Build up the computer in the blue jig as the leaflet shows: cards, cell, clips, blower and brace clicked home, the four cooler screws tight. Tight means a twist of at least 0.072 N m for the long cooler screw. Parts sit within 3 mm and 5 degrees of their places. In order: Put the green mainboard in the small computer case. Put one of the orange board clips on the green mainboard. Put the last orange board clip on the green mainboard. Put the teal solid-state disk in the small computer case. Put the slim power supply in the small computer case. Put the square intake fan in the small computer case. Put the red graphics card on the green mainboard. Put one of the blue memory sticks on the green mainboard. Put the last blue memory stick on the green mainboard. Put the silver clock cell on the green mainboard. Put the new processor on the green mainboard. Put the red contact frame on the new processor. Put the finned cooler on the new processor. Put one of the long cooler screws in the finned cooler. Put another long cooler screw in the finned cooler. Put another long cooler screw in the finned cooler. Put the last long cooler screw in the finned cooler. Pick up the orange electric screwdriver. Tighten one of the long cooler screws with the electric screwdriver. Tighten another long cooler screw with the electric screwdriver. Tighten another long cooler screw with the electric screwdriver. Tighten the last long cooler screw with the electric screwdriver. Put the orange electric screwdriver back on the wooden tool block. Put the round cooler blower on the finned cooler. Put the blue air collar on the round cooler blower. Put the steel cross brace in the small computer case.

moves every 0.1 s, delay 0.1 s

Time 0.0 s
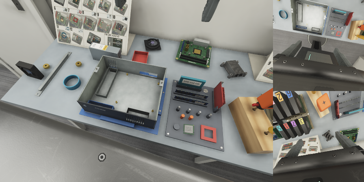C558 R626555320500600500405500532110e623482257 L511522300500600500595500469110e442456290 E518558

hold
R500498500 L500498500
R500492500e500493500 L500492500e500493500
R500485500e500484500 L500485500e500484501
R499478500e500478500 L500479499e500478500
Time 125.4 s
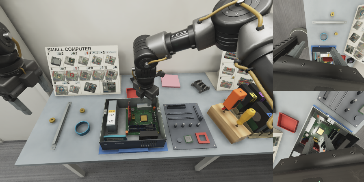C547 R517625350508599506583497445035e563522329 L419585322500600500519500598087e373501284 E497547

R535500479494455493500
R534503478493455493500
R534506478493455493500
R534511478492455493500e518505501
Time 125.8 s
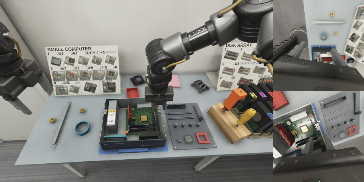C547 R530625341513599505599487501035e568518328 L419585322500600500519500598087e373501284 E497547

R534514479491455494500e522514503
R535517479490455494500e523519504
R535519479490455494500e523523504
R534522478489455494500e522527504
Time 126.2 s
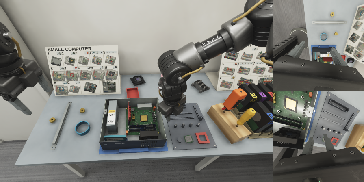C547 R545631332519598504575483563035e577523329 L419585322500600500519500598087e373501284 E497547

R533524479489456494500
R532526480489458495500
R528527482490463495500
R520527487492473496500e507529502
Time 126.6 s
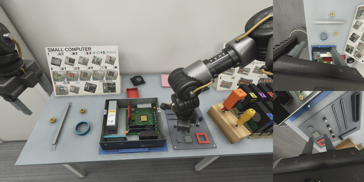C547 R560642322526597503514494599035e586536330 L419586322500600500519500598087e373501284 E497547

R512526492495484498500e509532501
R505519497498493499500e507524500
R502511499e502512500 Le500500500
R500504500500500500500
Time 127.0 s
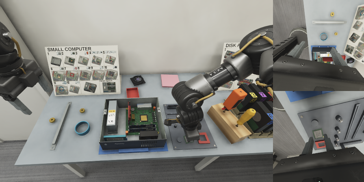C547 R565650319528596502492500600035e588544330 L419584322500600500519500598087e373500284 E497547

hold
hold
hold
hold
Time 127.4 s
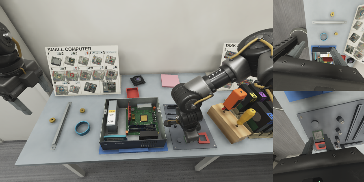C547 R565652319528596502492500600035e588546330 L419585322500600500519500598087e373501284 E497547

hold
R500502499
R501506499500500499500
R503510500500500498500
R504512500
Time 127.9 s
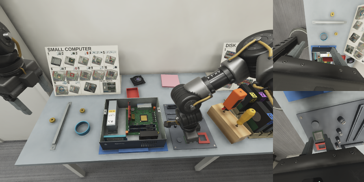C547 R565655319529596502492500600035e588548331 L419585322500600500519500598087e373501284 E497547

R503510500
R502506500
R501502500
R501502500500500499488
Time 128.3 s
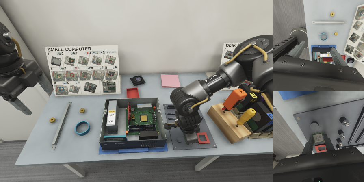C547 R566657319530595502492500600035e588550331 L419585322500600500519500598087e373501284 E497547

hold
R501502500500500500500
R501502500
hold
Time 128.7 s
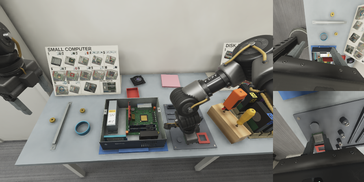C547 R566657319530595502492500600029e588550331 L420585322500600500519500598087e373501284 E497547

hold
R501502500500500500492
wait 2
R501498500
R500494500500501500500
R498485501501504501500
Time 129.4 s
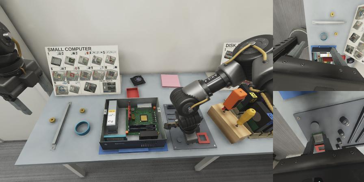C547 R566656319530595502492500600028e587549331 L419585322500600500519500598087e372501284 E497547

R494476503503509501500
R488472506506519502500
R481471510508530504500e496474499
R477472512510537505500
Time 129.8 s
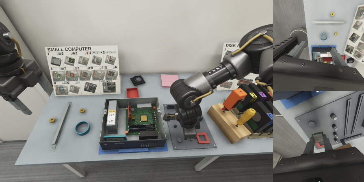C547 R563647321528596502513494599028e588543331 L419585322500600500519500598087e373501284 E497547

R475474513511541505500
R475476513510542505500
R474477514509543505500
R474480514509543505500
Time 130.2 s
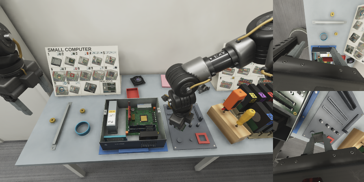C547 R552636327522597502567483572028e586535330 L419586322500600500519500598087e373502284 E497547

R474483514509543505500e488484499
R474486513508543505500e484481498
R474489513507543505500e486488499
R474491514506544505500
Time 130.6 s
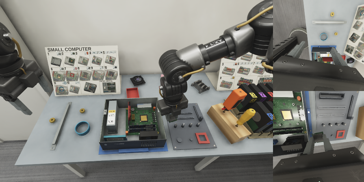C547 R541629333516599501597484516028e581528329 L419585322500600500519500598087e373501284 E497547

R475494514505543505500
R475498514505543505500
R474501514505544504500
R474504513504544504500
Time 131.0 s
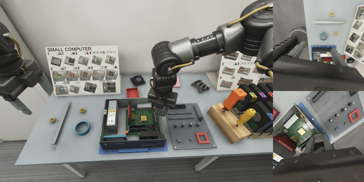C547 R528627340509600501584492446028e575530331 L419585322500600500519500598087e372501284 E497547

R474507513503544505500e487513503
R474513513502543505500
R476518513502541504500
R479528512501538504500
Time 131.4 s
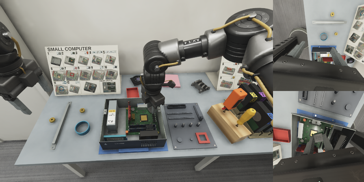C547 R519631345504600500543498410028e571535332 L419585322500600500519500598087e373501284 E497547

R482537510501531503500
R488539506501520502500
R495535502501509501500
R499524500
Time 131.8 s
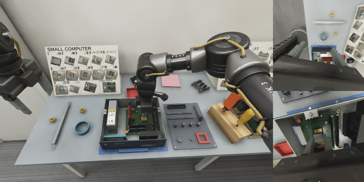C547 R512648348500600500504500400028e565552333 L419585322500600500519500598087e373501284 E497547

R500512500
R501504500
hold
hold
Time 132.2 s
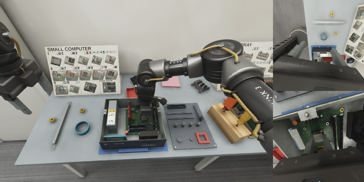C547 R512651348500600500504500400028e564554333 L419585322500600500519500598087e373501284 E497547

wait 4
R500502500
R499505500
R499508500
R500509500
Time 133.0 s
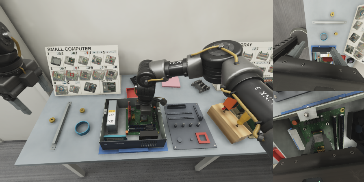C547 R512652348500600500504500400028e564555333 L419585322500600500519500598087e373501284 E497547

R500507500
R500505500
hold
hold
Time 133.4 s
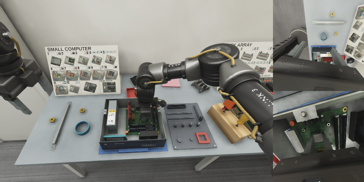C547 R512655348500600500504500400028e563557333 L419585322500600500519500598087e373501284 E497547

R500501500500500500510
R500501500500500500504
hold
hold
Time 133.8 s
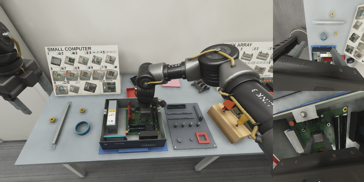C547 R512655348500600500504500400036e563557333 L419585322500600500519500598087e373501284 E497547

R500500500
R500497500
R500492500
R500480500e502483501
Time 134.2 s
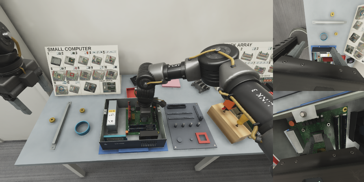C547 R512655348500600500504500400032e563557333 L419585322500600500519500598087e373501284 E497547

R501468500500500500531e504475502
R506459498e511469501
R513455495e517462499
R524459491e527460497
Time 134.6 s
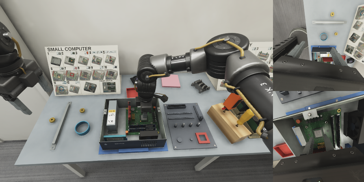C547 R513643348500600500504500400034e566548333 L419585322500600500519500598087e373501284 E497547

R536468486e537467494
R544480484
R548491482
R550500481499501500500
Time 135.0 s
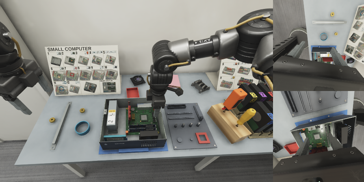C547 R529628342500600501504501400063e586534330 L419585322500600500519500598087e373501284 E497547

R550506481
R549509481
R548511482e545505483
R549512482e544505480
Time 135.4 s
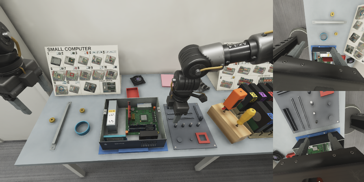C547 R547630335500600500503500400063e601535325 L419585322500600500519500598087e373501284 E497547

R548512481
R548514481
R546516482
R543520484
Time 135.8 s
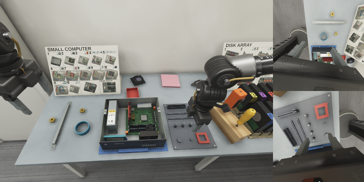C547 R568636327500600500503500400063e620539315 L419585322500600500519500598087e373501284 E497547

R537524487
R524528491
R512528495
R504520499
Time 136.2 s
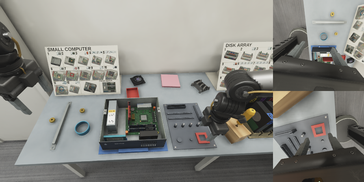C547 R583646321500600500503500400063e633547305 L419585322500600500519500598087e372501284 E497547

R500511500
R499504500
hold
hold
